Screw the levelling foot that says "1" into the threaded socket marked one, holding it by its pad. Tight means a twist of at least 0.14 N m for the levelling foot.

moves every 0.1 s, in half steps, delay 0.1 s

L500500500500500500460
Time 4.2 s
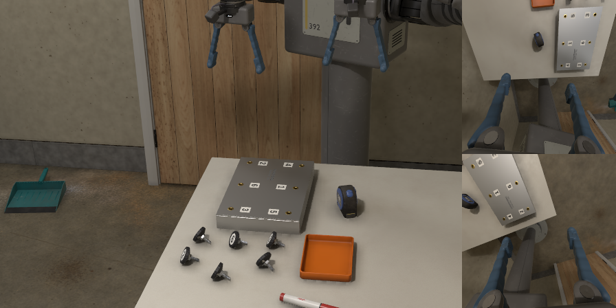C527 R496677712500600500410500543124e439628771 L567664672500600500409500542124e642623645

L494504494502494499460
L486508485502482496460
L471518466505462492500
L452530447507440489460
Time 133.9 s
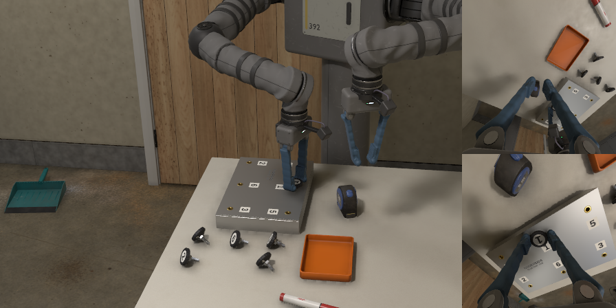C527 R529735660500600499441499419039e478661726 L564699618500600500401500486018e643630644

R498500501500542500500
R498500501500540500500
R498500501500532500500
R500500500500524500500
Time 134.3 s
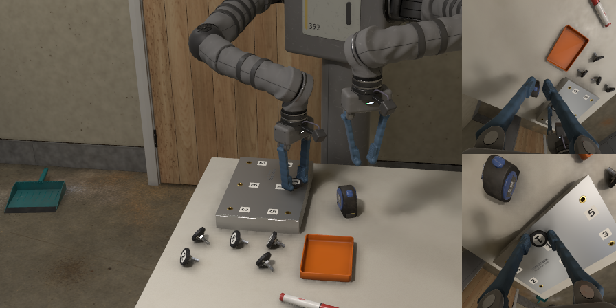C527 R529735660500600499426499432039e478662726 L564699618500600500401500486018e643630644

R500500500500518500500
R500500500500514500500
R500500500500498500500
hold
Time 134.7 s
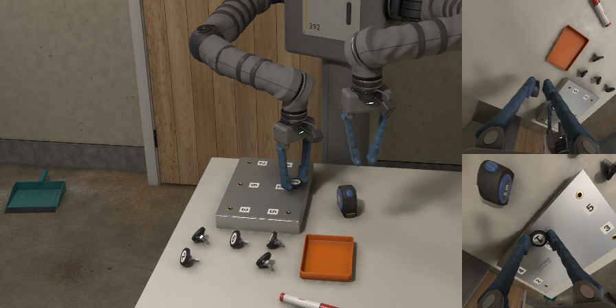C527 R529735660500600499422499438038e478663726 L564699618500600500401500486018e643630644

hold
hold
hold
R500500500500488500511
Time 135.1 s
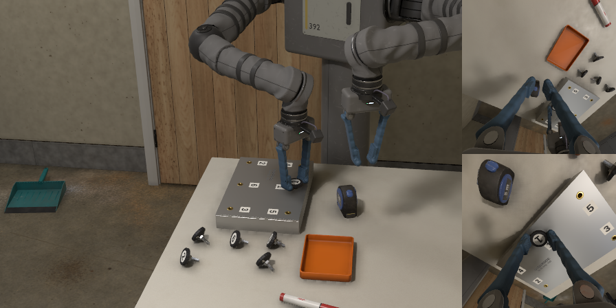C527 R529735660500600499422499437038e478663726 L564699618500600500401500486018e643630644

R501500502500472500500
R501500502500434500500
R501500502500396500500
R501500502501370502500
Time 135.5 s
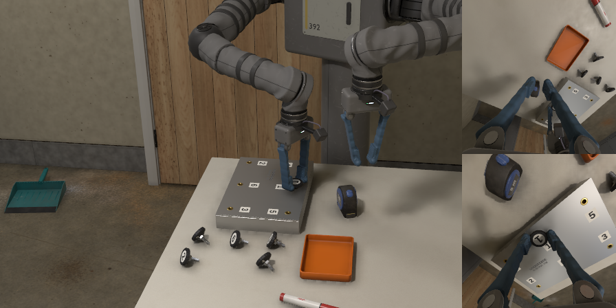C527 R529735660500600499436499423042e477662726 L564699618500600500401500486018e643630644

R500498500501358502500
R500500500501354502500
R498500501503352501500
R497500499502352499500
